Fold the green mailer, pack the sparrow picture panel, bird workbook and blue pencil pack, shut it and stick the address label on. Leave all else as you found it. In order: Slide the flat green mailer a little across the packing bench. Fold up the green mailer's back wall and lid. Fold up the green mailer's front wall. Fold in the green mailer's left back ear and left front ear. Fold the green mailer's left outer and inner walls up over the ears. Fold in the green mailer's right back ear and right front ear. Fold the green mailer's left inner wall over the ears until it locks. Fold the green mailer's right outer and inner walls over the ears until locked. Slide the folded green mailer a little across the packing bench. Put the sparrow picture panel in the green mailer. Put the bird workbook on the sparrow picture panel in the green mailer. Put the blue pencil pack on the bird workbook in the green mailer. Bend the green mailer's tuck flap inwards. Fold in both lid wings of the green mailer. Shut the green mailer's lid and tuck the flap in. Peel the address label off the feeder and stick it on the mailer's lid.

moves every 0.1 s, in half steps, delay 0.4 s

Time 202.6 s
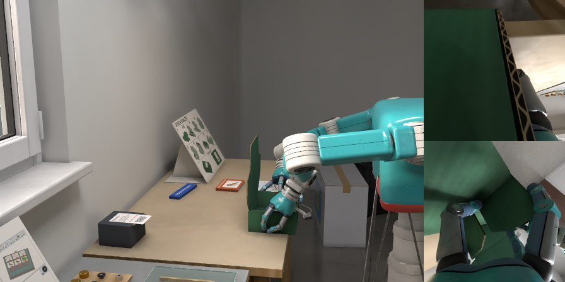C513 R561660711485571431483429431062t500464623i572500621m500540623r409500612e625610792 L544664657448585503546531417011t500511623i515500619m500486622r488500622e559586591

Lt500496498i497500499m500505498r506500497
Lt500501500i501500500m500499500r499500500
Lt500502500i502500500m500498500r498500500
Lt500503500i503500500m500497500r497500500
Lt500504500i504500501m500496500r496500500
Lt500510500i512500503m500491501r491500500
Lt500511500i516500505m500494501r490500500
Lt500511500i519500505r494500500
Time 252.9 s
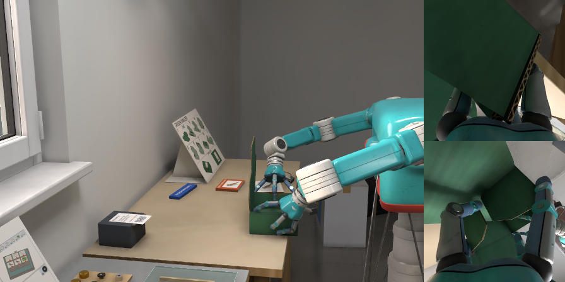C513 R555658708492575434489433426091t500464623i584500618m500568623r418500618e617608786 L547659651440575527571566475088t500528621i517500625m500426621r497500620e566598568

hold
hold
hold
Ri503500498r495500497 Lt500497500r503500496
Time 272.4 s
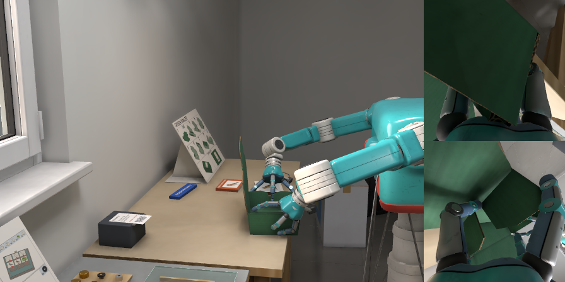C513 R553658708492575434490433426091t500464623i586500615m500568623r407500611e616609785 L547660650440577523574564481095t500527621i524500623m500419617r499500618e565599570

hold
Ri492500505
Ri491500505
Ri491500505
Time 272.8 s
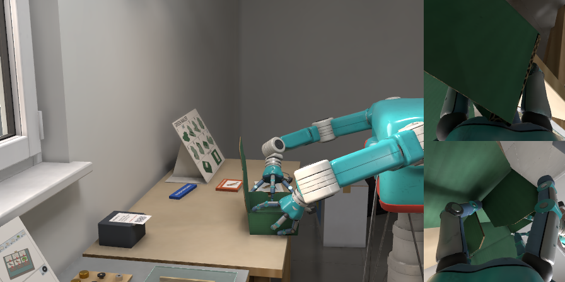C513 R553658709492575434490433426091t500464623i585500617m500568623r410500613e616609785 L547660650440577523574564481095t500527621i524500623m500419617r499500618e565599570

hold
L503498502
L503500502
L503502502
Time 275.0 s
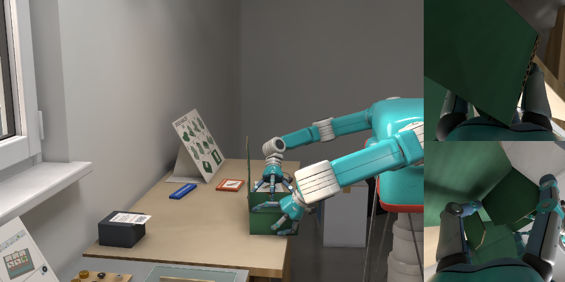C513 R553658709491575434489433426091t500464623i587500615m500568623r415500617e616609786 L547660650440577523574564481096t500527621i524500623m500418617r500500619e566600570

Ri495500502r497500498
Ri493500503r501500502
Ri492500504r503500503
Ri493500504r505500504
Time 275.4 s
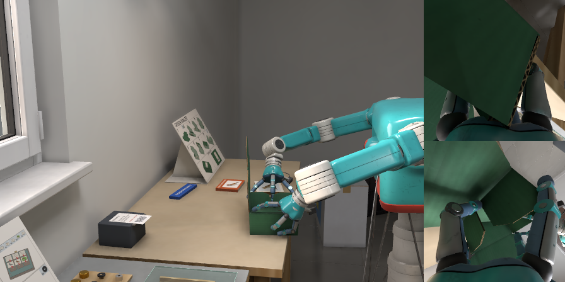C513 R553658709492575434489433426091t500464623i585500616m500568623r411500613e616609785 L547660650440577523574564481096t500527621i524500623m500418617r500500618e566600570

Ri494500504r509500507 Lm500509506r502500498
Ri494500505r511500508 Lm500517506r502500497
Ri493500505 Lm500517506r503500496
Ri494500504 Li497500499m500515505r506500494
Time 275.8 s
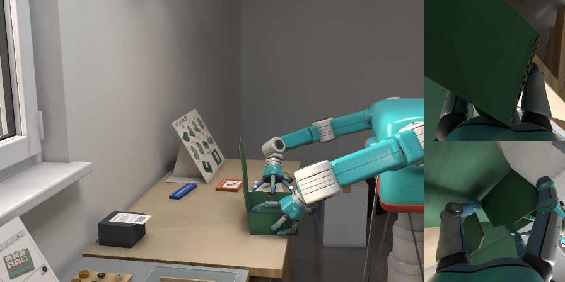C513 R553658708492575434490433426091t500464623i583500617m500568623r409500612e616609785 L547660650440577523574564481096t500527621i524500623m500418617r500500618e566600570

Lm500512504r510500493
Ri495500503 Li496501499r512500493
Lt500499501i497501499r511500495
hold
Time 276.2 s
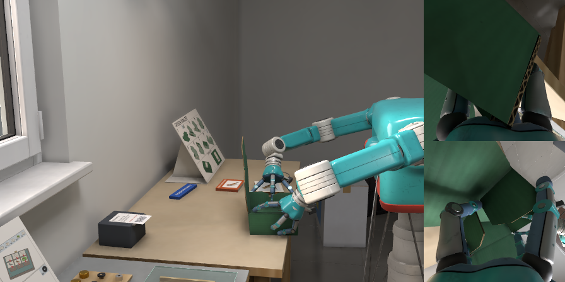C513 R553658709491575434489433426091t500464623i584500618m500568623r412500615e616609785 L547660651440576523574564481092t500528621i524500623m500422618r497500618e566600570

Lr504500498
Lt500500499r506500497
Lr508500495
Lt500501499r510500494
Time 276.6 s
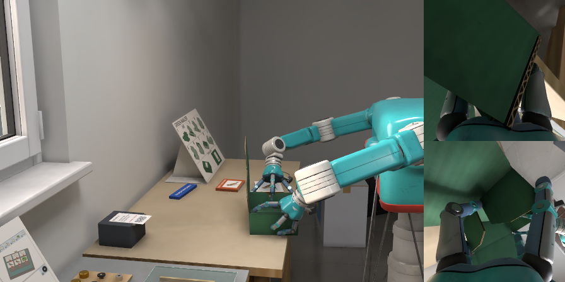C513 R553658709491575434489433426091t500464623i584500618m500568623r413500616e616609786 L547660650439576523574565480092t500528622i523500623m500422618r498500618e566600570

Lt500501499r512500492
Li492500501r514500490
hold
Lt500500501r515500489
Li495500500r515500488
Li498500500
Lm499512504
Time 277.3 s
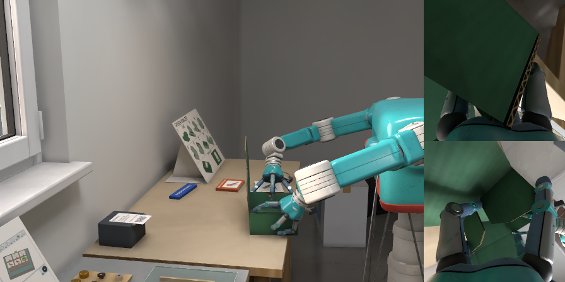C513 R553658709491575434489433426091t500464623i584500618m500568623r414500616e616609786 L547660650439576523574565480093t500528621i521500624m500422618r499500619e566600570

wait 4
Li488500497m500512505r507500493
Li485500494m500517506r510500492
Lr512500490
Lt500499500r515500488
Li489500495m499516505
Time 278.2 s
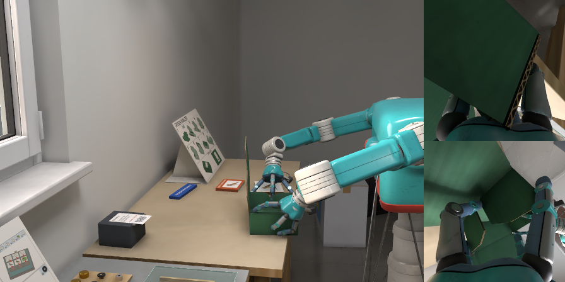C513 R553658709491575434489433426091t500464623i584500618m500568623r414500616e616609786 L547660650439576523574565480093t500528622i518500625m500422618r499500618e566600570

Lm499516505
Lt500498499m499515505
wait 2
Ri502500499r500500501
Ri503500498
hold
Ri499500500
Ri496500502
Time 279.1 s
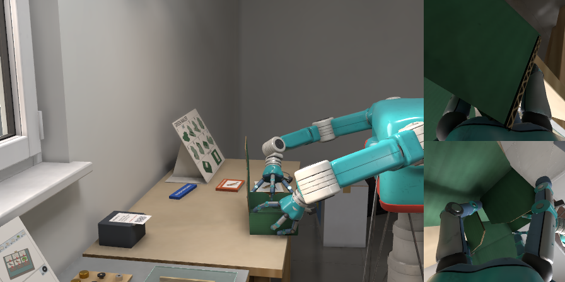C513 R553658709491575434489433426091t500464623i584500618m500568623r414500616e616609786 L547660651439576523574565480090t500527621i515500625m500423618r498500618e566600570

Ri493500504
hold
hold
hold
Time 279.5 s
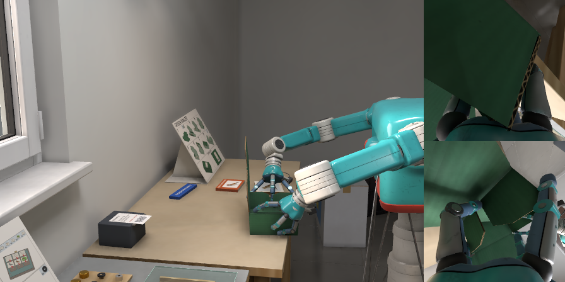C513 R553658709491575434489433426091t500464623i588500615m500568623r412500615e616609785 L547660651439576523574565480090t500526621i515500625m500423618r498500618e566600570

Lt500502501i501500498m500516505r505500499
Lt500503501i504500498r508500498
Li506500499r509500498
Lt500502501i502500498r510500496
Li497500498r513500493
Lt500499500i490500497r514500490
Lt500498499i490500497r513500490
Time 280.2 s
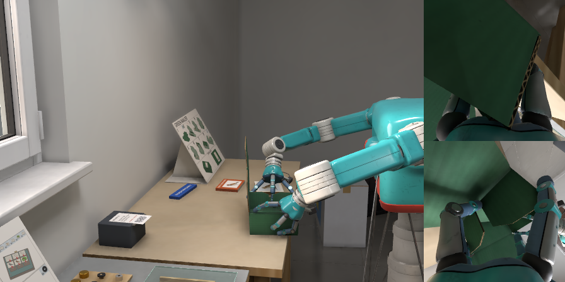C513 R553658709491575434489433426091t500464623i585500617m500568623r412500615e616609785 L547660651439576523574565480091t500528622i517500624m500423619r498500619e565600570

hold
hold
Li492500500r503500496
hold
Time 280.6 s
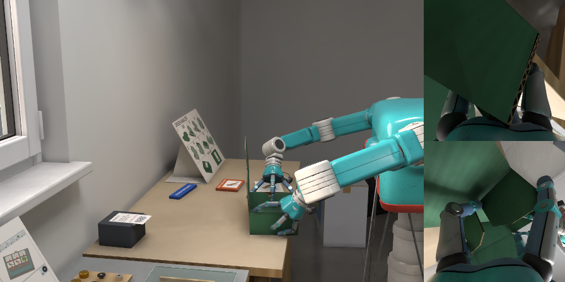C513 R553658709491575434489433426091t500464623i585500617m500568623r412500615e616609785 L547660650439576523573565480093t500529623i520500623m500423619r499500620e566600570

Lr505500495
Lr509500493
Lr513500491
Lr514500491
hold
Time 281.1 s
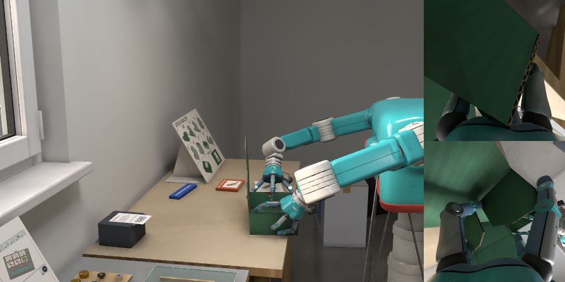C513 R553658709491575434489433426091t500464623i585500617m500568623r411500615e616609785 L547660651439576523573565480090t500528622i515500624m500424619r497500619e565600570

hold
Lr504500499
Lr507500497
Lr510500495
Lt500499500r513500492
Lr514500491
L503506499499498493500r515500489
L504506498500498491500r515500488
L505506498500498491500
L507508499500498488500
L508508498501498487500
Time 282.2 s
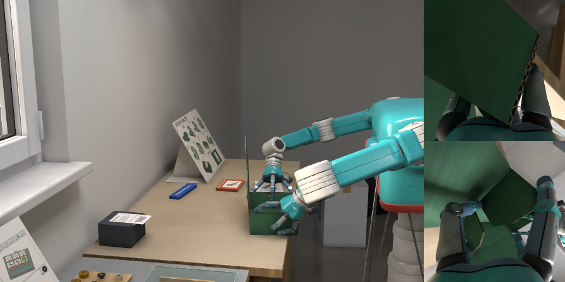C513 R553658709492575434489433426091t500464623i585500617m500568623r411500615e616609785 L548660651439576523573565480089t500527622i515500625m500425619r497500620e566600570

L508508498500498488500
L508508498499496490500t500501500r505500497
Lr508500495
Lr512500493
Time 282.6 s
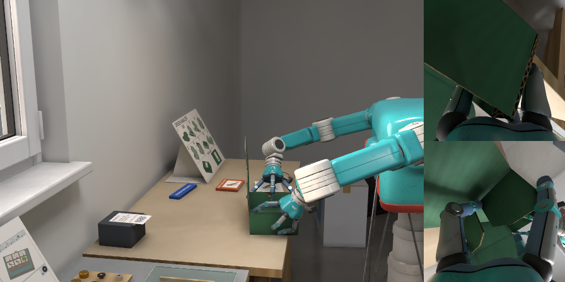C513 R553658709492575434489433426091t500464623i584500617m500568623r411500615e616609785 L548660651442578523576562479090t500527622i515500625m500423618r497500619e565599570

Lr514500490
Li501500498r515500489
Li505500498r515500488
Li508500499
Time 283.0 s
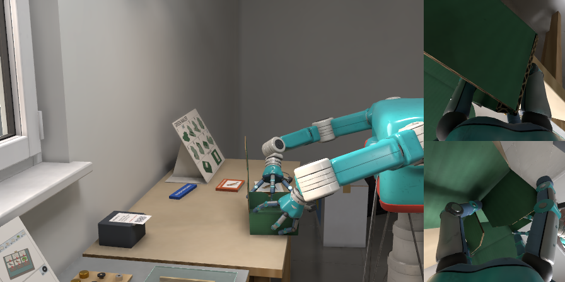C513 R553658709492575434489433426091t500464623i584500617m500568623r411500615e616609785 L548660651444580523578560479091t500527622i515500625m500423618r496500620e565598570

Lt500501499i505500498r515500488
Li499500497
Li492500497
hold
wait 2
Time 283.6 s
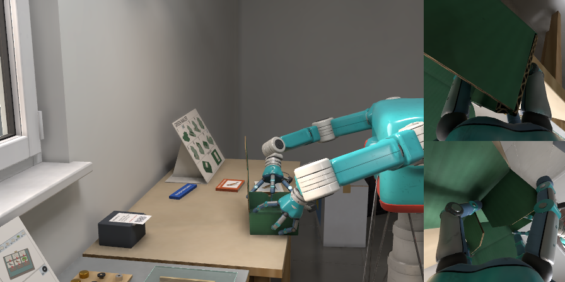C513 R553658709492575434489433426091t500464623i584500617m500568623r411500615e616609785 L548660651444580522577560479091t500528621i522500624m500423618r497500619e565598570

hold
Lt500498502i509500499r507500497
Li508500498r510500494
Lt500497502i508500498r513500492
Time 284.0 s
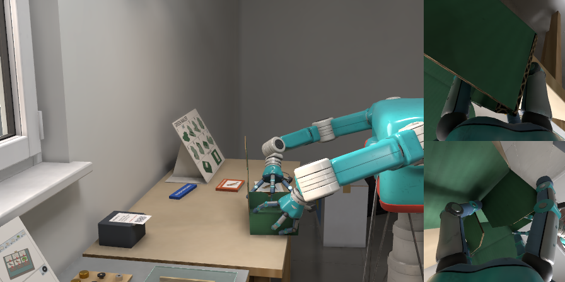C513 R553658709492575434489433426091t500464623i584500617m500568623r411500615e616609785 L548660651444580522578560479092t500528621i519500622m500423618r497500619e565598570

Li508500498r514500491
Li510500498r515500489
Lt500500499i513500500r515500488
hold
hold
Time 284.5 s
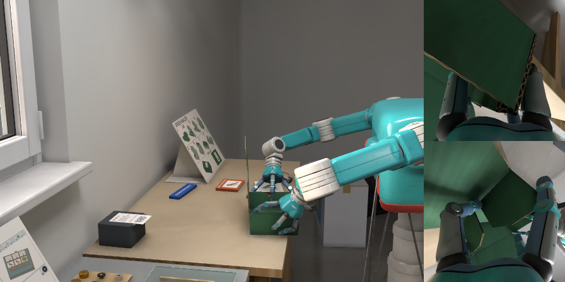C513 R553658709492575434489433426091t500464623i584500617m500568623r411500615e616609785 L548660651445580522578559480090t500527623i526500621m500423618r497500620e565598570

Lt500502498i494500502r506500496
Lr509500495
Lt500503497r512500492
Lt500502499i491500501r515500490
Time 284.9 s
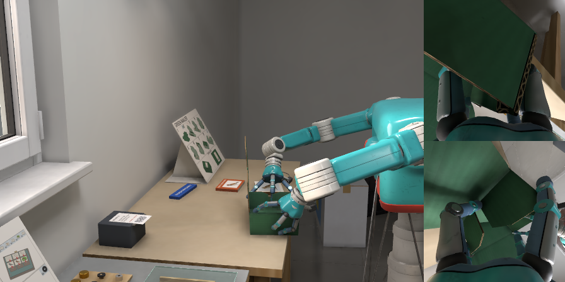C513 R553658709492575434489433426091t500464623i584500617m500568623r411500615e616609785 L548660650444580522578560480090t500526623i538500620m500423618r497500619e565598569

Lt500501500i490500500r515500488
Lt500499501i489500499r515500488
hold
hold
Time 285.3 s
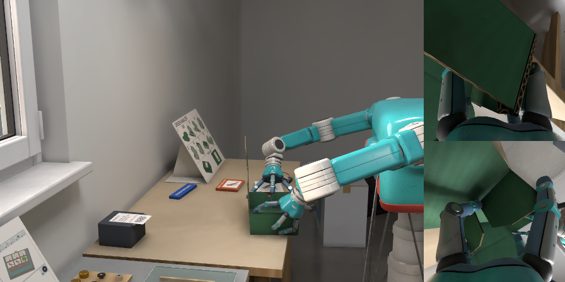C513 R553658709492575434489433426091t500464623i584500617m500568623r411500615e616609785 L548660651444580522578560480092t500528620i535500622m500423618r496500620e565598569

hold
hold
L503506499501498498500
L503504499501498503500
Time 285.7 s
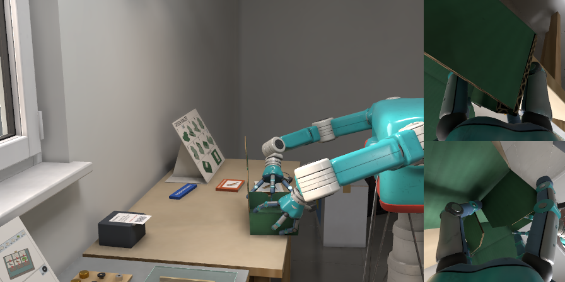C513 R553658709492575434489433426091t500464623i584500617m500568623r411500615e616609785 L548660651445580522578559480093t500529620i527500623m500423618r497500619e565598569

L500500500502498505500
L500498500502498505500
L500498500502498504500
hold
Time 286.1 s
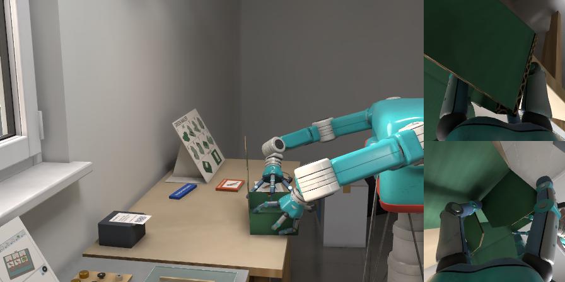C513 R553658709492575434489433426091t500464623i584500617m500568623r411500615e616609785 L548660651444579523577560479092t500528621i526500623m500423618r497500619e565598570

hold
Lt500507502i509500499m500494497r504500498
Li510500499m500489494r507500497
Lt500505502i509500498m500488494r509500496
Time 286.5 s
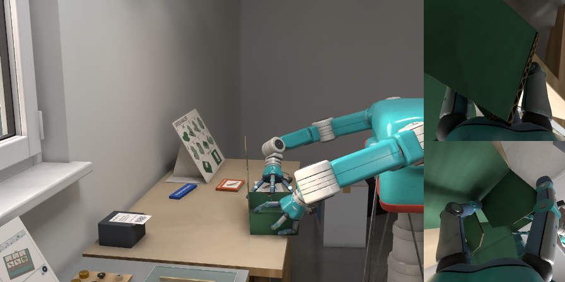C513 R553658709492575434489433426091t500464623i584500617m500568623r411500615e616609785 L548660650440577523574564479090t500528621i526500623m500425619r498500618e566600570

Lt500503501i509500498r512500494
Lt500504502i505500499m500498498r513500492
Lt500506503i500500501m500501500r514500490
Lt500507503i492500503m500502501
